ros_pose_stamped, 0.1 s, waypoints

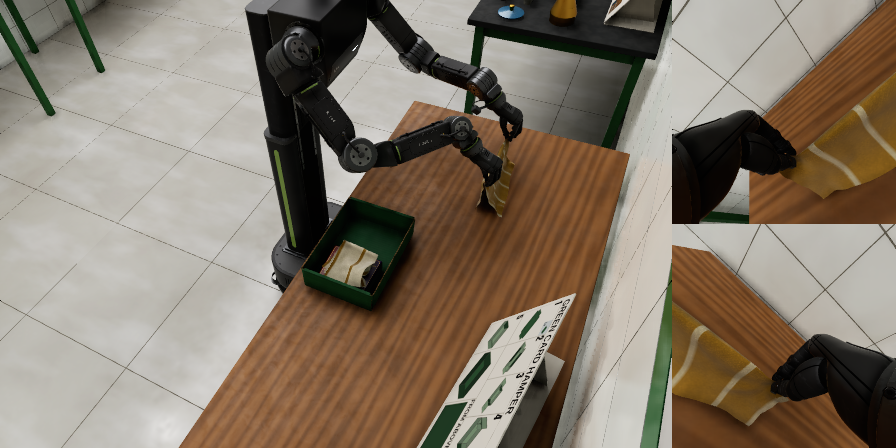R 607 -38 913, 11 0 -99, 99 1 11, 0, tips 13 31 105, 17 41 105, 3 39 106, -11 38 102, -23 40 92. L 603 168 913, 11 0 -99, -99 -1 -11, 0, tips 12 -33 105, 18 -43 106, 4 -42 106, -10 -38 102, -23 -40 92. Base. Camera 825 -1242 2075, -35 56 -75, 88 47 -7
right_pose: {position: {x: 0.6068, y: -0.0377, z: 0.9132}, orientation: {x: 0.703, y: 0.709, z: 0.040, w: 0.037}}
right_gripper: {position: 0.0000}
right_thumb: {thumb_x: 0.0126, thumb_y: 0.0311, thumb_z: 0.1054}
right_index: {index_x: 0.0173, index_y: 0.0414, index_z: 0.1053}
right_middle: {middle_x: 0.0032, middle_y: 0.0390, middle_z: 0.1060}
right_ring: {ring_x: -0.0109, ring_y: 0.0383, ring_z: 0.1022}
right_little: {little_x: -0.0227, little_y: 0.0398, little_z: 0.0918}
left_pose: {position: {x: 0.6029, y: 0.1684, z: 0.9130}, orientation: {x: -0.709, y: 0.703, z: -0.038, w: 0.038}}
left_gripper: {position: 0.0000}
left_thumb: {thumb_x: 0.0122, thumb_y: -0.0333, thumb_z: 0.1054}
left_index: {index_x: 0.0185, index_y: -0.0431, index_z: 0.1058}
left_middle: {middle_x: 0.0036, middle_y: -0.0421, middle_z: 0.1063}
left_ring: {ring_x: -0.0101, ring_y: -0.0381, ring_z: 0.1023}
left_little: {little_x: -0.0234, little_y: -0.0403, little_z: 0.0919}
base: {forward: 0.0000, left: 0.0000, turn_left: 0.000}

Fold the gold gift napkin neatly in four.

right_pose: {position: {x: 0.5845, y: -0.0383, z: 0.9432}, orientation: {x: 0.702, y: 0.709, z: 0.045, w: 0.044}}
right_thumb: {thumb_x: 0.0134, thumb_y: 0.0449, thumb_z: 0.1008}
right_index: {index_x: 0.0167, index_y: 0.0349, index_z: 0.1031}
right_middle: {middle_x: 0.0042, middle_y: 0.0354, middle_z: 0.1034}
left_pose: {position: {x: 0.5806, y: 0.1677, z: 0.9430}, orientation: {x: -0.709, y: 0.703, z: -0.046, w: 0.043}}
left_thumb: {thumb_x: 0.0140, thumb_y: -0.0472, thumb_z: 0.1006}
left_index: {index_x: 0.0171, index_y: -0.0349, index_z: 0.1034}
left_middle: {middle_x: 0.0039, middle_y: -0.0372, middle_z: 0.1040}
left_ring: {ring_x: -0.0100, ring_y: -0.0379, ring_z: 0.1022}
base: {forward: 0.0007, left: 0.0000, turn_left: 0.000}
